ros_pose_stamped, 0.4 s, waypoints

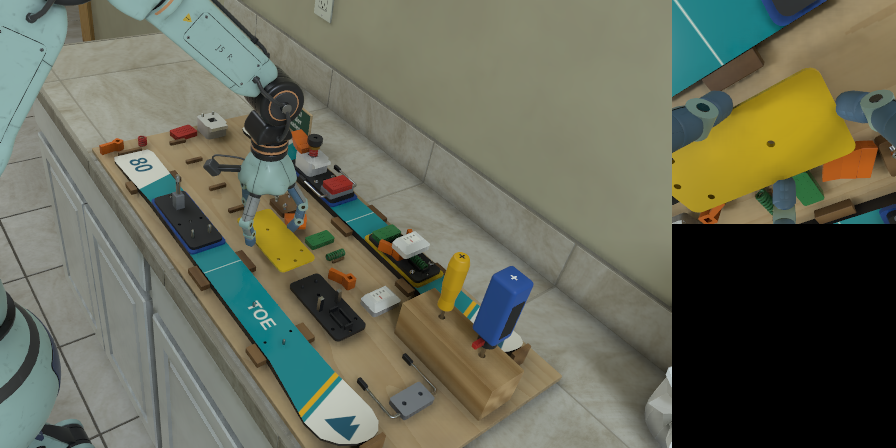R 438 -47 70, 1 0 -100, 87 50 0, 77, tips 0 -46 147, 40 23 146, -41 24 147. Base. Camera -33 -741 750, 53 58 -62, 80 -59 13
pose: {position: {x: 0.4379, y: -0.0470, z: 0.0704}, orientation: {x: 0.502, y: 0.865, z: 0.000, w: 0.004}}
gripper: {position: 0.0771}
thumb: {thumb_x: 0.0000, thumb_y: -0.0460, thumb_z: 0.1465}
index: {index_x: 0.0397, index_y: 0.0229, index_z: 0.1463}
middle: {middle_x: -0.0412, middle_y: 0.0242, middle_z: 0.1465}
base: {forward: 0.0000, left: 0.0000, turn_left: 0.000}

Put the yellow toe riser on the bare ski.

pose: {position: {x: 0.3725, y: -0.1294, z: 0.0761}, orientation: {x: 0.502, y: 0.865, z: -0.001, w: 0.003}}
gripper: {position: 0.0623}
thumb: {thumb_x: 0.0000, thumb_y: -0.0373, thumb_z: 0.1455}
index: {index_x: 0.0306, index_y: 0.0179, index_z: 0.1453}
middle: {middle_x: -0.0303, middle_y: 0.0168, middle_z: 0.1448}
base: {forward: -0.0001, left: 0.0000, turn_left: 0.000}
